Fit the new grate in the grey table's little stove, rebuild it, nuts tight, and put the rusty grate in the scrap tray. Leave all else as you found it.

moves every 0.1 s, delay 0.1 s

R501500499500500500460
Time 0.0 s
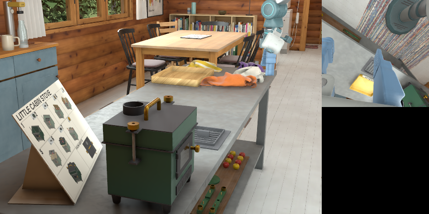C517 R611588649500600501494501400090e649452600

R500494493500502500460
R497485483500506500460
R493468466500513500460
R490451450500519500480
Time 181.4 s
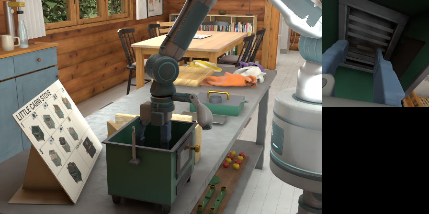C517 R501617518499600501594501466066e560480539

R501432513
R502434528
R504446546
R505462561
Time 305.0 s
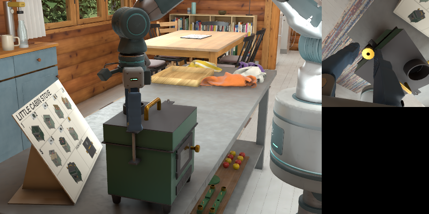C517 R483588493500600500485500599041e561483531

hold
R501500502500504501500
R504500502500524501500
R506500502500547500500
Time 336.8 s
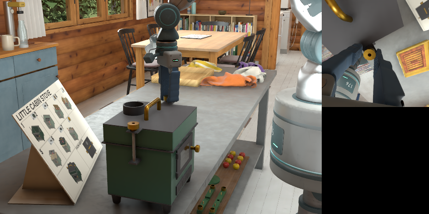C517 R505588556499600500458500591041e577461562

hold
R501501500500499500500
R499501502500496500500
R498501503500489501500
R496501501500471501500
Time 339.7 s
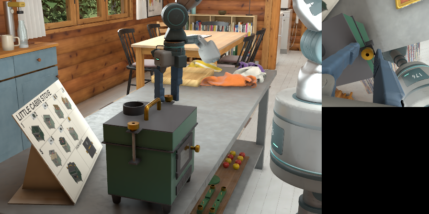C517 R510588556499600500577501564041e581459561

R493500504500443500500
R495500501500463500500
R498501498500485500460
R500501497
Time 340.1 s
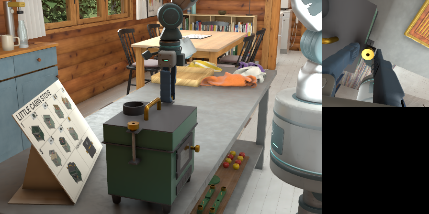C517 R507588557499600500522500598041e579460562

hold
hold
R502500501500505501500
R504500500500524501500
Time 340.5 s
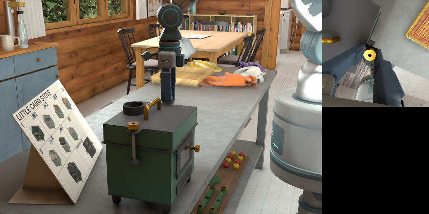C517 R507588556499600500522500598027e578461562

R506500498500546500500
R507500497500559500500
R507500496499562500500
R505500495499562500500
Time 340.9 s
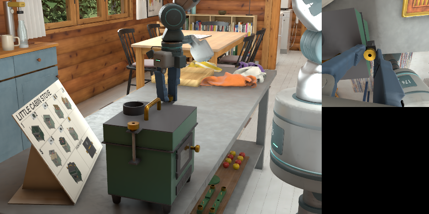C517 R509588555499600501576500565027e579460561

R504500494499561500500
R502500494499561500500
R501500494499562501500
R499500494499562501500
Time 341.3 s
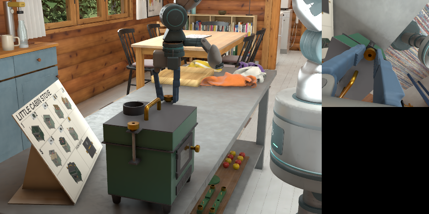C517 R510588552499600501599501485027e580460560

R498500494499561501500
R496500495499561501500
R495500497499562501500
R494500498499562501500
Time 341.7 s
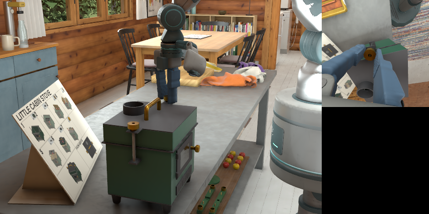C517 R508588550500600501553501415027e579460559

R494500499500561501500
R494500501500561501500
R494500503500562501500
R495500504500562501500
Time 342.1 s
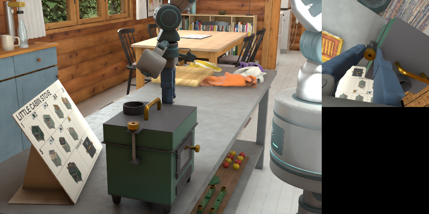C517 R506588549500600500469500405027e577462559

R495500505500561501500
R497500507500561501500
R498500507500561501500
R499500508500562501500
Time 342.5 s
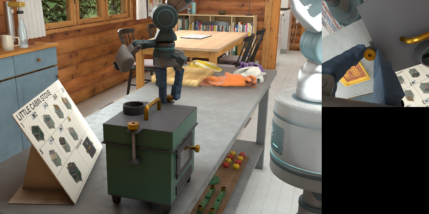C517 R503588551500600500408500462027e576462559

R501500508500562501500
R503500508501561501500
R504500508501561500500
R505500507500561500500
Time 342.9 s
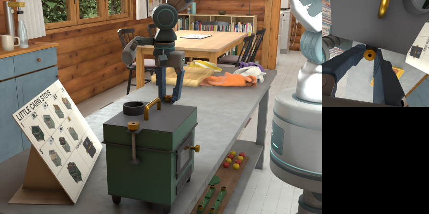C517 R503588554499600499411499545027e576462561

R506500506500557500500
R505500504500537500500
R503500502500516500500
hold
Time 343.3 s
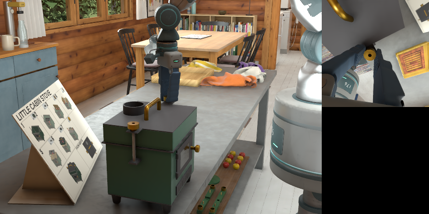C517 R505588556498600500457499590027e577461562

hold
R501500501500499500514
hold
hold
hold
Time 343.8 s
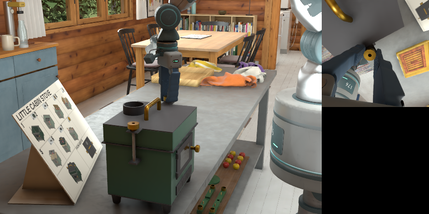C517 R505588556498600500458499591033e577461562

hold
R500500502500496500500
R498500503501489500500
R495501501501470500500
